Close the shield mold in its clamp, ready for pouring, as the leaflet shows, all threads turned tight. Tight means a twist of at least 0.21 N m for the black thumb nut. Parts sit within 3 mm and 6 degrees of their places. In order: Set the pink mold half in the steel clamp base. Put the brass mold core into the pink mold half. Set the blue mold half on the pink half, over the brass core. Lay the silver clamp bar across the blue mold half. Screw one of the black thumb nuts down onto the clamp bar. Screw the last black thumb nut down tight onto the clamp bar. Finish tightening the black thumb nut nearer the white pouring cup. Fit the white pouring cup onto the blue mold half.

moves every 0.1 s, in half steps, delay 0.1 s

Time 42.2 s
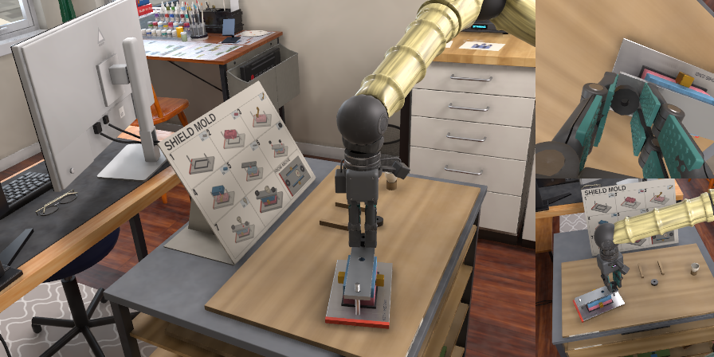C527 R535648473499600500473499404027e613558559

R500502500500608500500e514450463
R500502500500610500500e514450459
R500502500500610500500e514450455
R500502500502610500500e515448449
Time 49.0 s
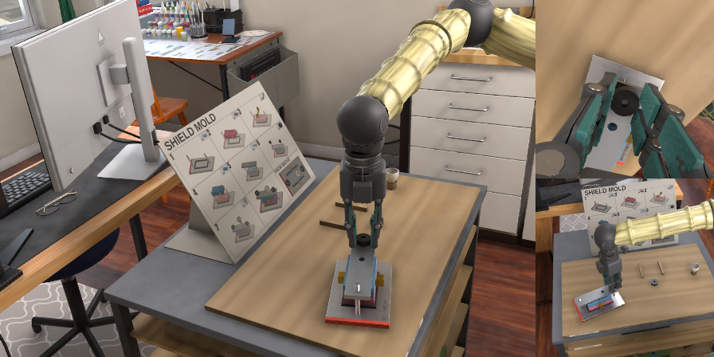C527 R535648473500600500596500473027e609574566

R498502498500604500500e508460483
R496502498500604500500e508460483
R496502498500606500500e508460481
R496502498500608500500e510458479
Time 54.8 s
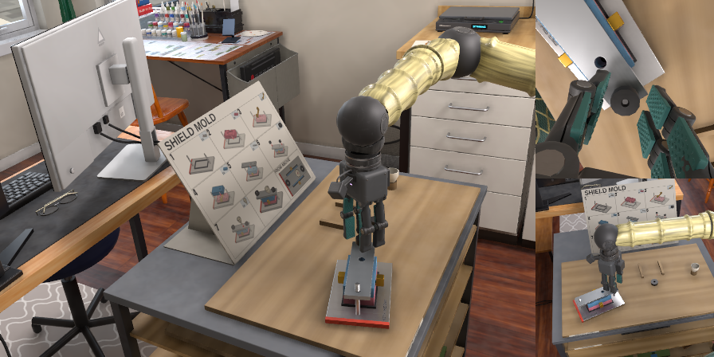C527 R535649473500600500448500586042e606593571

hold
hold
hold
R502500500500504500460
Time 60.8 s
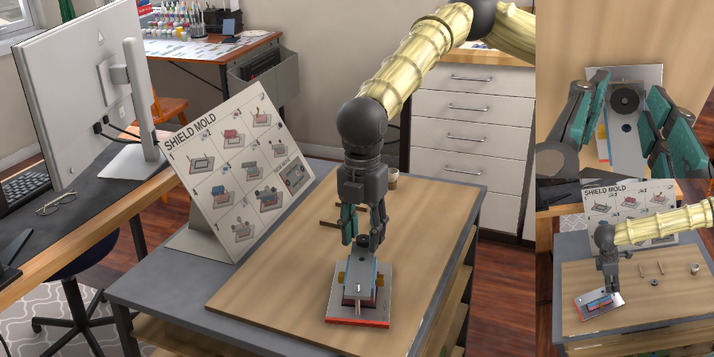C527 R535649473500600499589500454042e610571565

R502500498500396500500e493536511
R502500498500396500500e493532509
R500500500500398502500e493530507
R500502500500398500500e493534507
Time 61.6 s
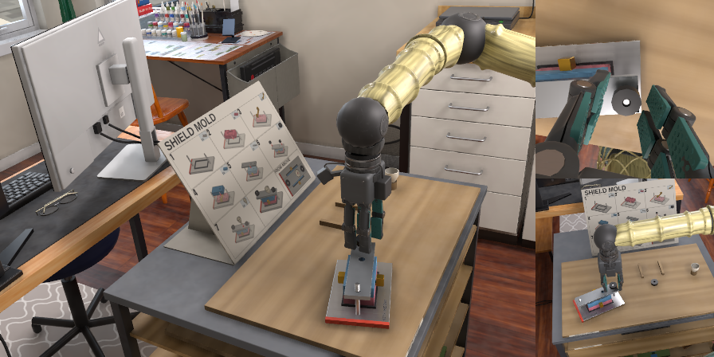C527 R535649473500600500555500583042e607585569

R500502502500396500500e496524504
R500500500500398500500e496526504
R500500500500398500500e496526504
R500500500500402500500e498520504
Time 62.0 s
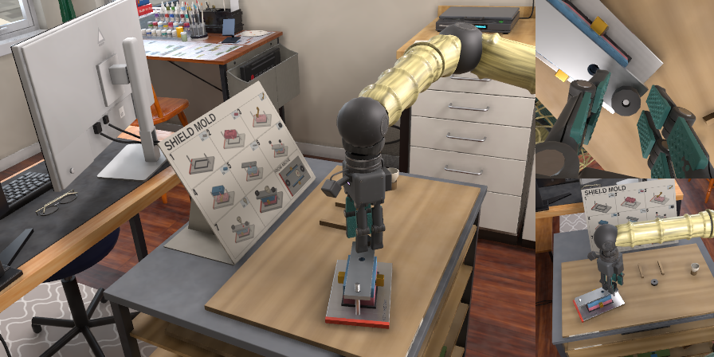C527 R535649473500600500471500596042e606591570

R500500500500436500500
R500500500500476500500
hold
hold
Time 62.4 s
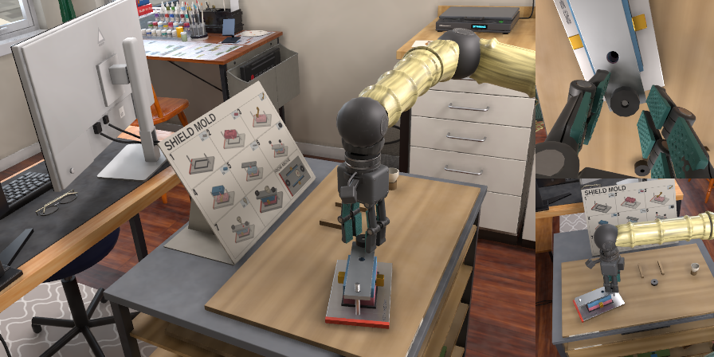C527 R535649473500600500430500571042e606593570

R500500500500504500460
R502498500500514500460
R502498500500550500460e502494500
R502500498500586500474e502488498
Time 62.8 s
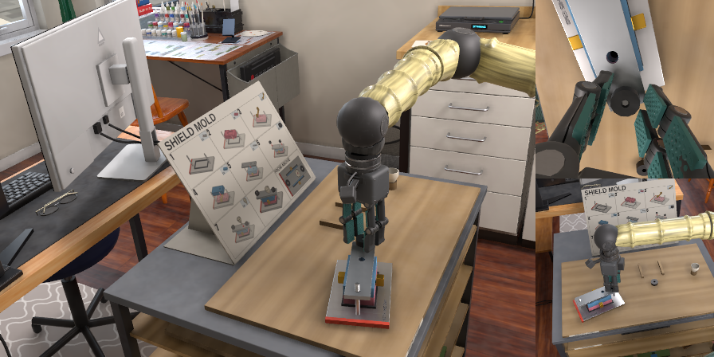C527 R535649473500600500433500574026e606593571

R502500498500602500500e502480496
R500500498500604500500e502478496
R500500498500604500500e504474496
R500500496500604500500e505472494
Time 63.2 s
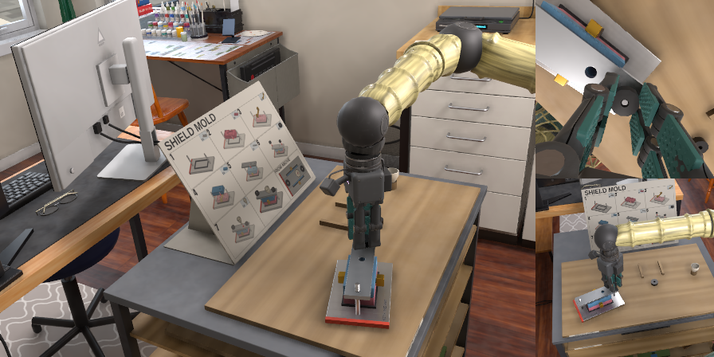C527 R535649473500600500497500600025e607589570

R500500496500604500500e505474494
R500500496500604500500e503470490
R500500496500604500500e505470492
R498500496500604500500e503472490
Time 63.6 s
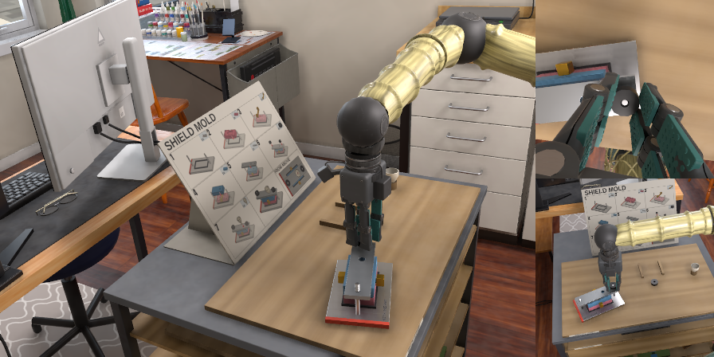C527 R535649473500600500568500573025e608583569

R498500496500604500500e503470488
R498500496500604500500e505466488
R498500496500604500500e505466486
R498500496500604500500e505464484
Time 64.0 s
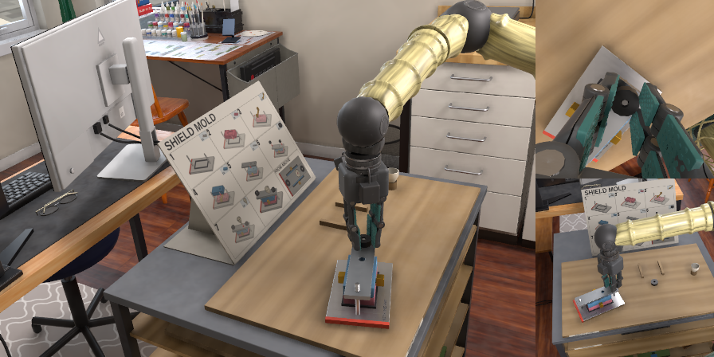C527 R535649473500600500600500503025e609577567

R498500496500604500500e506464482
R496500496500604500500e506462482
R496500496500604500500e506460480
R496500498500608500500e508456479
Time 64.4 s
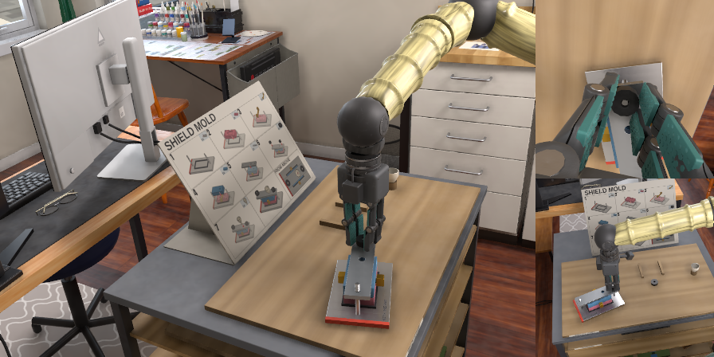C527 R535649473500600500573500432025e611569564

R496500498500610500500e510454475
R496500498500608500500e511454473
R496500498500608500500e511454471
R496500498500610500500e511450467
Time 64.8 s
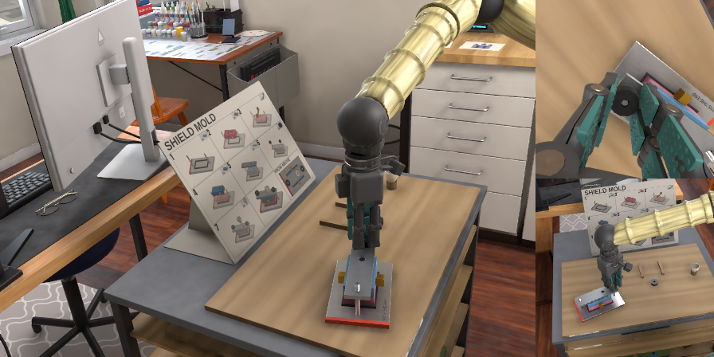C527 R535649473500600500501500400024e613559559

R498500498500610500500e512450463
R498500498502610500500e514448459
R498500498502610500500
R498500498502610500500e515446449
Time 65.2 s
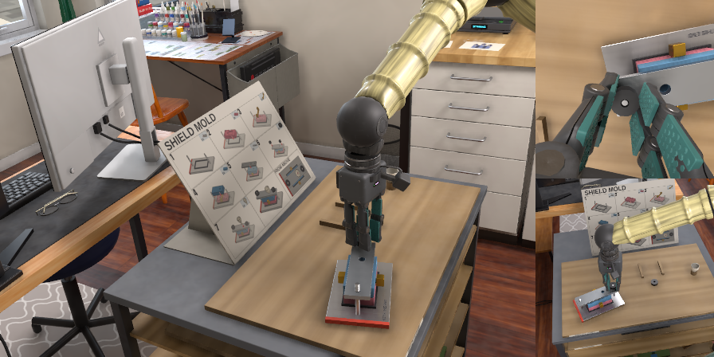C527 R535649473500600499427499432025e615548552

R498500498502608500500
R498500500502608500500e516448441
R498500498502610500500e516450437
R500500498502610500500
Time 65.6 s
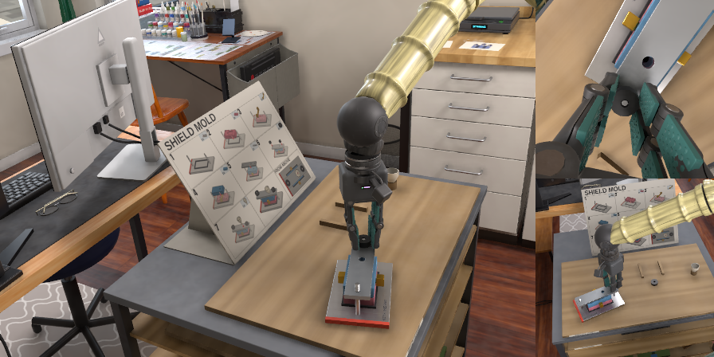C527 R535649473500600499400500507024e619537541

R500500498502596500500e516456433
R500500498502554500500
R498500500502516500500
hold
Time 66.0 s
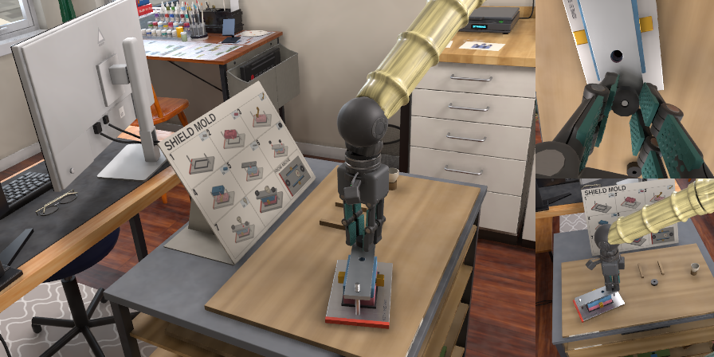C527 R535649473500600500425500566024e622529529

hold
R500498500500500502523e505494490
Re506490482
R500496498e506488478
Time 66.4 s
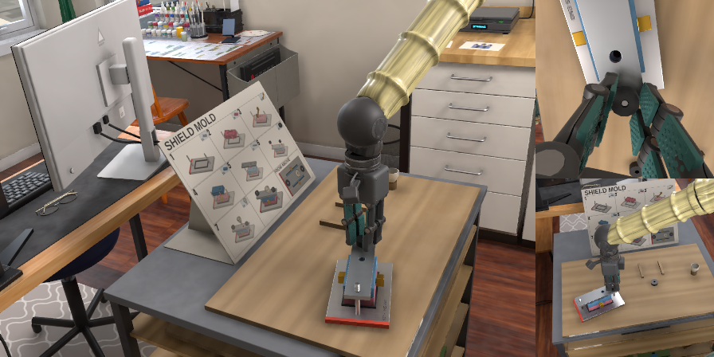C527 R535649473500600500426500567026e622528528

R500492500e506488480
R501476506500498500500
R505460514500492500500
R510470527500468500500
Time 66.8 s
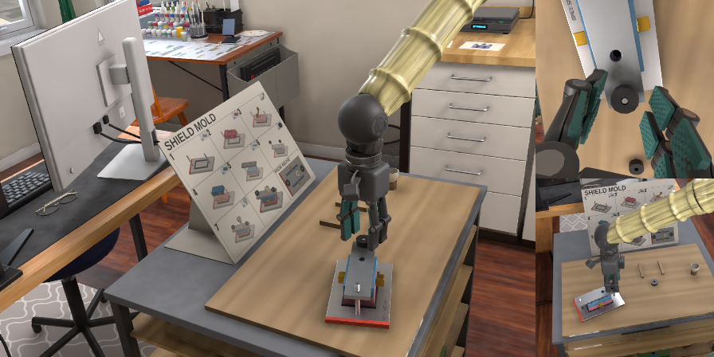C527 R535647474499600500425499567048e624526525

R512490541500440500500e509516571
R515506554500418498500e505532597
R518510562500404498500e506542609
R520512564500400500500e510546609
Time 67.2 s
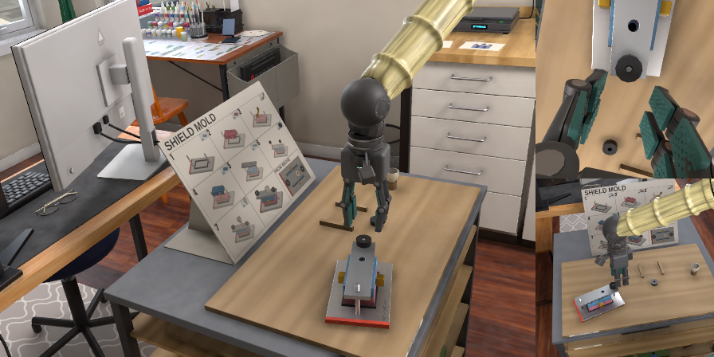C527 R538643482499600500405499532048e627528539

R520516562500400500500e512550604
R520520562500398500500e515554596
R520520562500398500500e517558592
R520520560500398500500e518560586
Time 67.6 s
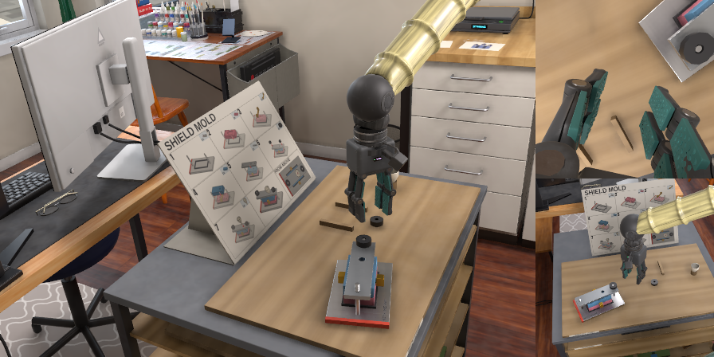C527 R542647496499600500410499457048e630539562

R518524560502398500500e519560580
R517528558502400500500e517560574
R517530554500404498500e518558566
R514532540500424498500e512548547
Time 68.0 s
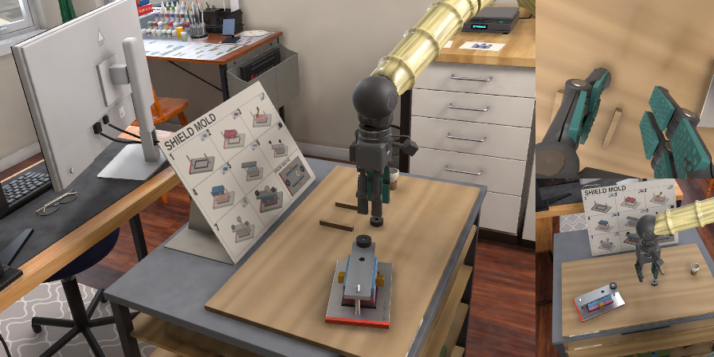C527 R546652509499600500464499407048e634552580

R508530525500450500500e505534529
R503516510502474500500e501516512
hold
R500500498500500500500
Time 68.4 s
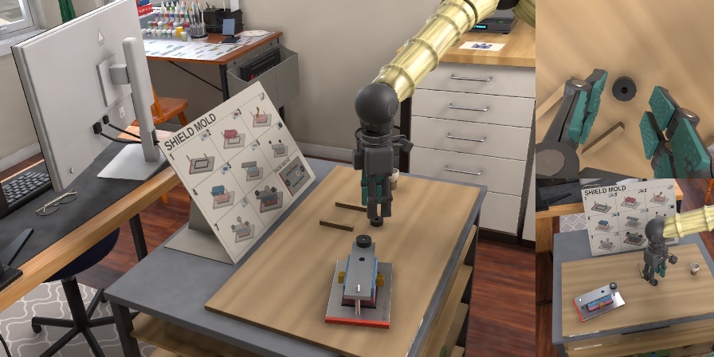C527 R549657515500600499504499400048e636560588

hold
R500502500
R500514500
R498528498
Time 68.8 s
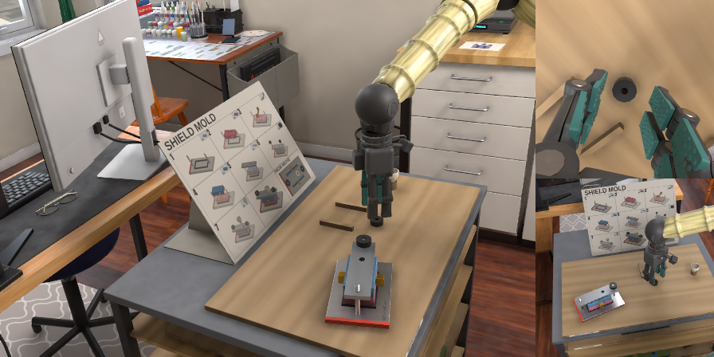C527 R549658516500600499505499400048e636560588

R498532498
R500526500
R502518500
R500512500
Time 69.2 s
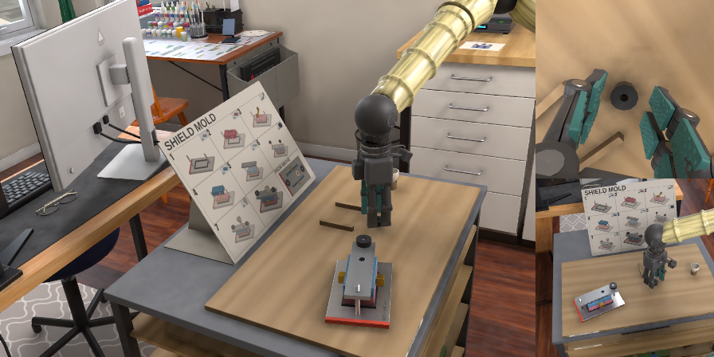C527 R548664515500600500505500400048e634562587

Re498508504
hold
hold
hold
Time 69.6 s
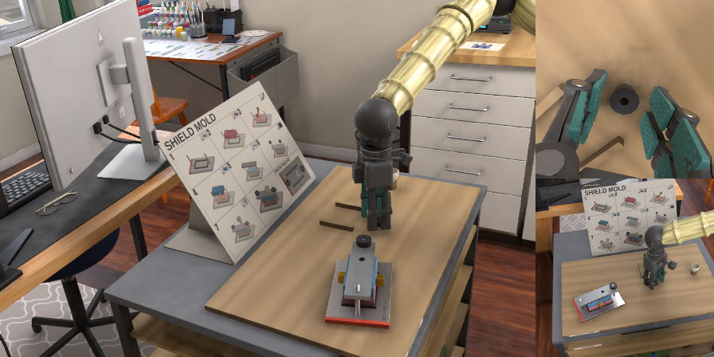C527 R548665515500600500505500400048e634563588

R500500498500500500460
R500500500500500500460
R500500500500500500460
R500500500500500500468
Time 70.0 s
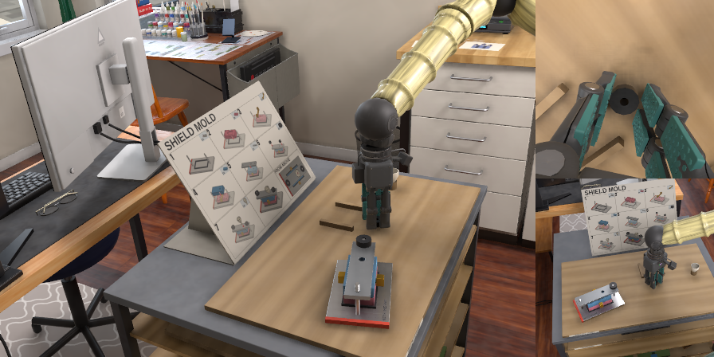C527 R548665515500600500505500400025e634563588

R500496498
R500480498500492500500
R499462494500480500500
R496450484500454500500e504498500
